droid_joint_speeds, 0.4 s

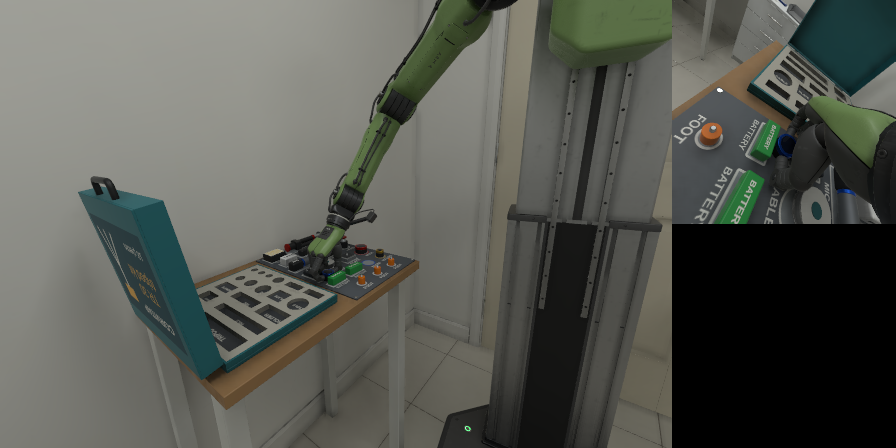R joints -44 47 70 9 53, 161 -518 805, 2 -4 -100, 98 -18 3, 15, tips 17 25 107, 18 66 108, 7 44 65, -10 41 58. Torso joints 882. Base. Camera 751 -88 1159, -80 -53 -27, -54 84 -6

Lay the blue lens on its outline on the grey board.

[-0.25, 0.26, 0.33, -0.16, 0.30, 1.00, 0.000, 0.000, 0.000, 0.000, 0.000, 0.000, 0.000, 0.003, -0.004, 0.000, 0.003, -0.004, 0.000, 0.000, 0.000, 0.000]
